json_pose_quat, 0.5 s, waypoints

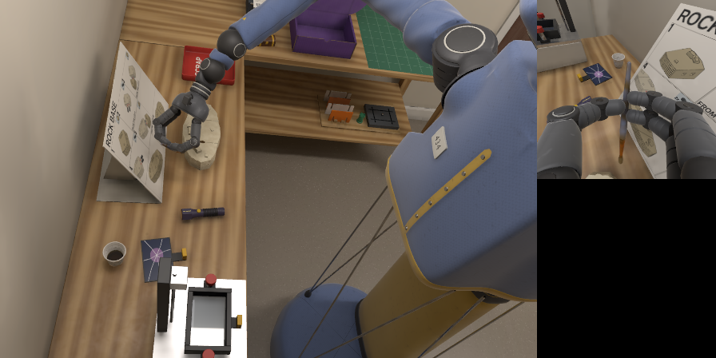R 730 -341 165, 45 70 -55, 84 -54 0, 1, tips 0 -13 158, 15 10 160, -15 10 160. Base. Camera 722 578 1290, -20 -58 -79, -98 9 18
{"arm": {"position": [0.730, -0.341, 0.165], "rotation": [0.225, -0.772, -0.424, -0.416], "gripper": 0.001, "thumb": [0.000, -0.013, 0.158], "index": [0.015, 0.010, 0.160], "middle": [-0.015, 0.010, 0.160]}, "base": [0.000, 0.000, 0.000]}

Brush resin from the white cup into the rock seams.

{"arm": {"position": [0.757, -0.220, 0.174], "rotation": [0.239, -0.760, -0.416, -0.438], "gripper": 0.000, "thumb": [0.000, 0.005, 0.146], "index": [0.015, -0.006, 0.149], "middle": [-0.015, -0.004, 0.153]}}
